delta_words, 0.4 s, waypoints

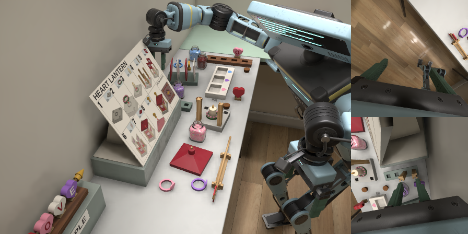R -96 687 1248, -2 99 -14, -96 2 29, 33. L 282 621 494, 0 100 0, -22 0 97, 110. Base. Camera 889, -2 61 79, 100 3 0

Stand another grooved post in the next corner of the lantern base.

R left 18 down 77 tipaway 1 tipleft 1 L right 0 B500500500
